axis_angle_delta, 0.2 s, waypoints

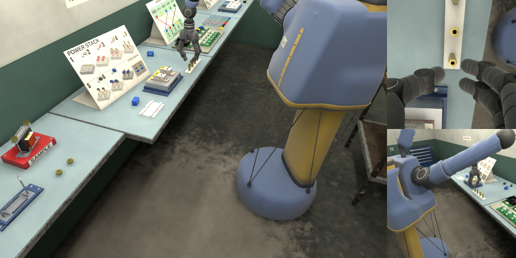R 604 -285 908, 0 0 -100, -90 44 1, 21, tips 0 -21 175, 15 22 177, -15 22 177. Base. Camera 752 1184 1579, -10 -77 -63, -99 11 3

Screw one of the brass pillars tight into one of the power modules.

position: 0.0 0.0 0.0; gripper: 1.9; thumb: 0.0 0.2 0.1; index: 0.0 -0.2 0.1; middle: 0.0 -0.3 0.1
base: 0.0 0.0 0.0
